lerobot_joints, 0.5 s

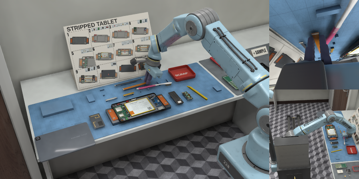R joints 78 60 -3 74 14 55 64, 227 -619 21, 31 1 -95, -3 100 0, 11. Torso joints 519. Base. Camera 740 480 877, -30 -74 -60, -92 39 -2
{"j1.pos": 78.3, "j2.pos": 59.7, "j3.pos": -3.4, "j4.pos": 74.1, "j5.pos": 14.0, "j6.pos": 55.2, "j7.pos": 63.9, "grip.pos": 15, "t1.pos": 518.5, "forward.pos": 0.0, "left.pos": 0.0, "turn_left.pos": 0.0}

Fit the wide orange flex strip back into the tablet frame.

{"j1.pos": 78.0, "j2.pos": 58.2, "j3.pos": -3.7, "j4.pos": 74.9, "j5.pos": 13.7, "j6.pos": 56.1, "j7.pos": 64.0, "grip.pos": 11, "t1.pos": 518.6, "forward.pos": -0.1, "left.pos": 0.0, "turn_left.pos": 0.0}
